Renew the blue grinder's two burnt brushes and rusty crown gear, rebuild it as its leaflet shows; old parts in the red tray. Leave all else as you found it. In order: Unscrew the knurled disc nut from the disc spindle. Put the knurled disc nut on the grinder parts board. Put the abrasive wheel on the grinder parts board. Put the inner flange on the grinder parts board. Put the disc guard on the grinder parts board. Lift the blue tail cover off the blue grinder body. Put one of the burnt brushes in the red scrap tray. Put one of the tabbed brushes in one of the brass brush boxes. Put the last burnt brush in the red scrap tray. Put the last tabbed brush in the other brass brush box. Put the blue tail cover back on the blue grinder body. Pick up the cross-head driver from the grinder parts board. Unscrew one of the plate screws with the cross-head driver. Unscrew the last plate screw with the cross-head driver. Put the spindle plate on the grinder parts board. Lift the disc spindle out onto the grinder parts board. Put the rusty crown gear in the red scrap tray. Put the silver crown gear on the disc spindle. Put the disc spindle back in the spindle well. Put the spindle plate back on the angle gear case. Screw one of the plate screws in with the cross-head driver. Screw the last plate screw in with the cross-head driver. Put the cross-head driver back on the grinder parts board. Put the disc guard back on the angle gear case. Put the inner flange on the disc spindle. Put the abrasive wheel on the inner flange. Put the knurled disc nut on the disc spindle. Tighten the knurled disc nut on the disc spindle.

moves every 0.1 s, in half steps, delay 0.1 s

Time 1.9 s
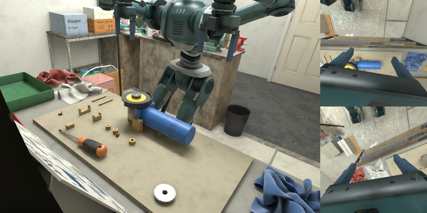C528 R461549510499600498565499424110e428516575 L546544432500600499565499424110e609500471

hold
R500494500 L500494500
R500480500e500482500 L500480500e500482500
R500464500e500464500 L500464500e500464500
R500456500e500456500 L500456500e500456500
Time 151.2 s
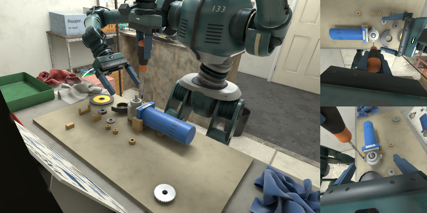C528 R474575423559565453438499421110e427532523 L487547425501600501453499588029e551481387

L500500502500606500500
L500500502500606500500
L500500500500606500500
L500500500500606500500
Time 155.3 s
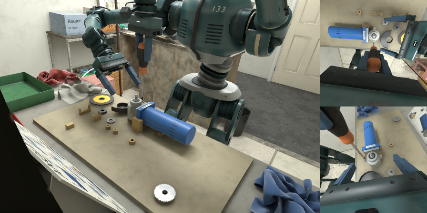C528 R474575423559565453438499421110e427532523 L487549425501600501419500558029e551479388

L500504500500396500500
L500504500500396500500
L500504502498394500500
L500504502498394500500
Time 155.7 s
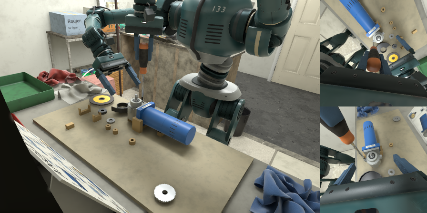C528 R474575423559565453438499421110e427532523 L487549425500600501402500482029e552472394

L500504500500402502500e505466536
L500504500500440502500
L498504500500478500500
L498504500
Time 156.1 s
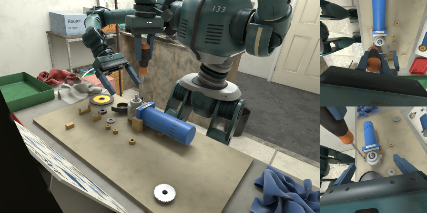C528 R474575423559565453438499421110e427532523 L488549425499600500420500440029e552468398

hold
L500502502
L498494502
L498488500500510502500
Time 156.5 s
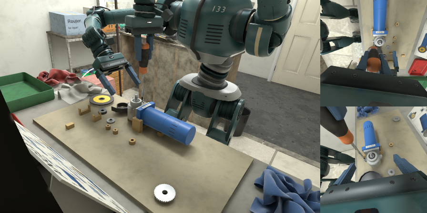C528 R474575423559565453438499421110e427532523 L488549425500600500421500439029e552467399

L498488500500546502500
L500496500500584500500
L500500500500602500500
L500500500500606500500
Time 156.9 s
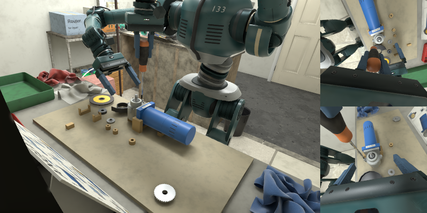C528 R474575423559565453438499421110e427532523 L487547425499600501401499488029e552472394

L500500500500606500500
L500500500500604500500
L500500500500606500500
L500500500500606500500
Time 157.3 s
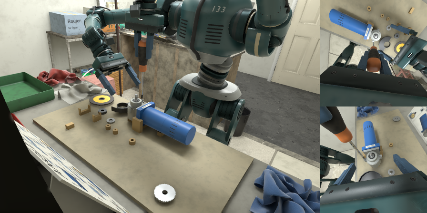C528 R474575423559565453438499421110e427532523 L487547425500600501423499563029e551479388

L500500502500604500500
L500498502500604500500
L500498500500606500500e496522486
L500500500500606500500
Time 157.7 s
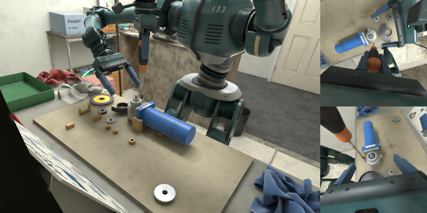C528 R474575423559565453438499421110e427532523 L487547425501600501491500600029e550485384

L502500500500606500500
L502500500500606500500
L500500502500606500500
L500502502500606500500
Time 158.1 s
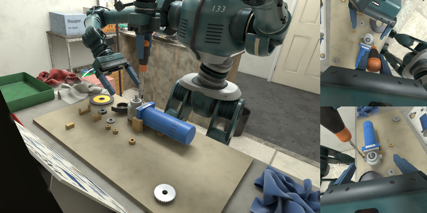C528 R474575423559565453438499421110e427532523 L487547426501600500566500575029e548491382

L500500502500604500500
L500500500500606500500e497518494
L500500500500606498500
L500500500500606498500
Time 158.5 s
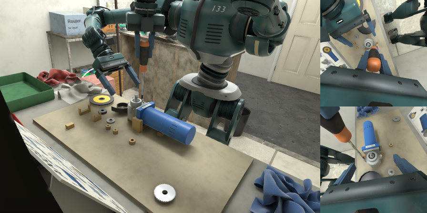C528 R474575423559565453438499421110e427532523 L487547426501600499600499505029e547496380

L502500500500606500500
L502500500500606500500
L500500500500604500500
L498500500500598500500
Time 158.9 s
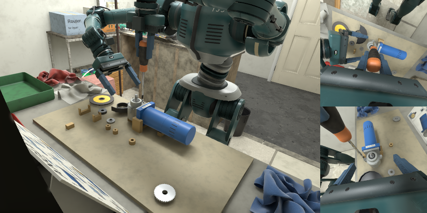C528 R474575423559565453438499421110e427532523 L488547426500600499573499432029e546501379

L500500500500562500500
hold
hold
L500500500500500500500
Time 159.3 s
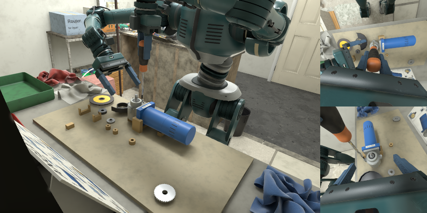C528 R474575423559565453438499421110e427532523 L488547426499600499552499415029e546502379

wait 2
L502502498
L502504498
L502508498
L500512500500494500500
L500508502500456500500e502490502
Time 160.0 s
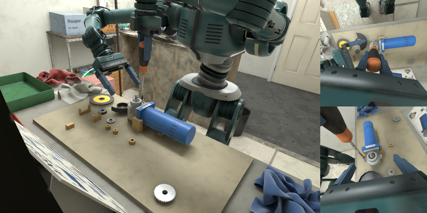C528 R474575423559565453438499421110e427532523 L488548425499600499553500415029e546503379

L500504500500416498500e503482504
L500504500500398498500
L500504502500394500500
L500504502500394500500
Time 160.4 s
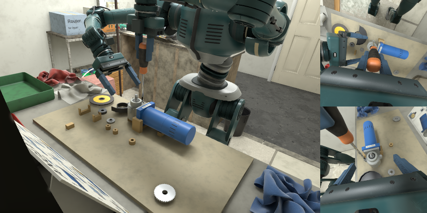C528 R474575423559565453438499421110e427532523 L488549426500600499592500461029e547499379

L498504500500394500500
L498504500500392498500e503476508
L500504500500392500500
L500504500500394500500
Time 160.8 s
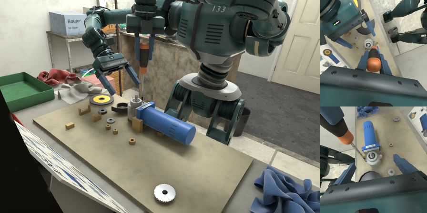C528 R474575423559565453438499421110e427532523 L487549426501600499592499539029e548495381

L500504500500394500500
L500504500500392500500
L500504500500394500500e504472512
L500504500500394500500
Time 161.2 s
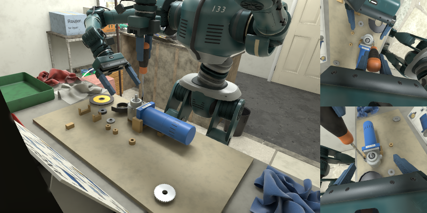C528 R474575423559565453438499421110e427532523 L487549425501600500536499593029e549490382

L500504500500392500500
L500504500500394500500
L500504500500394500500
L500504500500394500500
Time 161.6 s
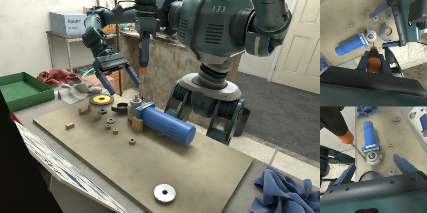C528 R474575423559565453438499421110e427532523 L487549425500600501458499591029e550484385

L500504500500392500500e505466521
L500504500500392500500
L500504500500392500500
L500504500500394500500
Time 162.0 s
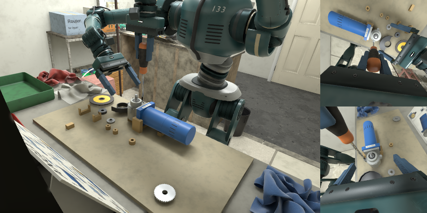C528 R474575423559565453438499421110e427532523 L487548425500600501405499533029e552477389

L500504500500394500500
L500504500500394500500
L500504500500400500500
L500504500500436500500
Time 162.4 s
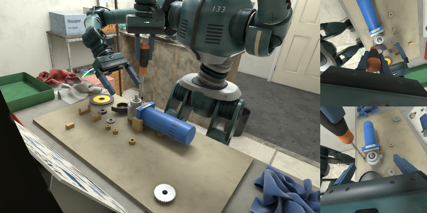C528 R474575423559565453438499421110e427532523 L488548425499600501410499456029e553471395

hold
hold
hold
L500494500
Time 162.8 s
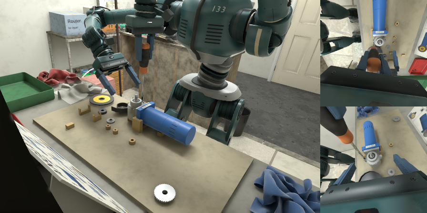C528 R474575423559565453438499421110e427532523 L488548425499600501420499440029e553470396

L500486500500506500500
L500488500500544500500
L498496502500584500500
L498500500500602500500
